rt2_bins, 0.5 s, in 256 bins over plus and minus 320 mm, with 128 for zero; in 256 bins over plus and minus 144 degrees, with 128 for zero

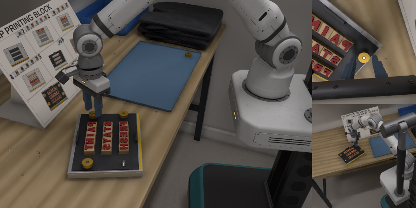R 619 219 56, 0 0 -100, 79 -61 0, 36. Camera 397 988 655, 4 -81 -59, -100 -8 5

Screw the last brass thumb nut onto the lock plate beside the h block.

0 107 94 131 128 128 158 164
